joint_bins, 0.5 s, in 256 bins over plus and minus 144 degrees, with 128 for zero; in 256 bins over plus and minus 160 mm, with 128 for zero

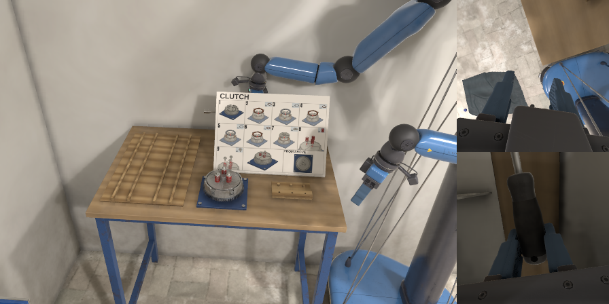R joints 8 32 63 -1 -88 162, 640 -302 121, 10 -4 -99, 16 -99 5, 32. L joints 0 -37 138 0 -80 -29, 286 215 144, 34 0 -94, -45 -88 -17, 50. Torso joints 830. Base. Camera 579 1184 920, 9 -83 -56, -99 -11 1

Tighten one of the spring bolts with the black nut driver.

128 129 140 134 122 126 1 128 128 128 128 128 128 135 128 128 128 128
